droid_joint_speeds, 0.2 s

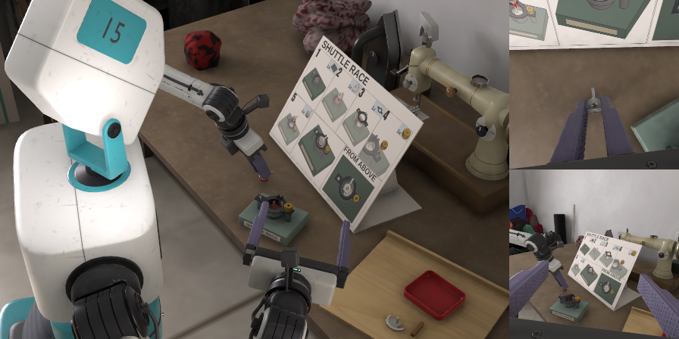R joints 15 42 11 139 -82 61 -7, 390 -107 330, 43 90 -9, 89 -44 -14, 128. L joints 79 78 -89 125 59 -75 -109, 450 372 49, 40 14 -91, 33 -95 0, 20. Torso joints 269. Camera 71 -966 1189, 20 75 -63, 97 -26 0

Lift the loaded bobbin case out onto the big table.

[0.00, 0.00, 0.00, 0.00, 0.00, 0.00, 0.00, 0.00, -0.12, -0.01, -0.07, -0.03, -0.15, 0.16, 0.01, 1.00, 0.000]
